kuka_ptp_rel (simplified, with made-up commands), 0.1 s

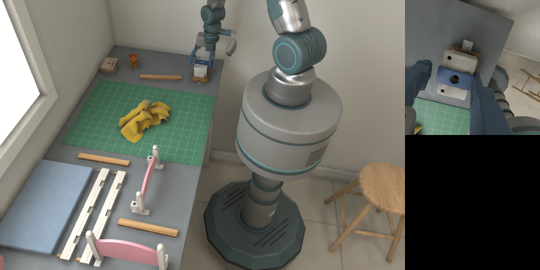R joints 2 41 124 0 15 -134, 469 -13 60, 1 0 -100, -74 -67 -1, 76. Torso joints 252. Base. Camera -478 821 958, 51 -45 -73, -62 -79 5

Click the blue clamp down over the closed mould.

PTP_REL {A1 0.10, A2 -0.07, A3 0.06, A4 0.00, A5 0.03, A6 -0.10}
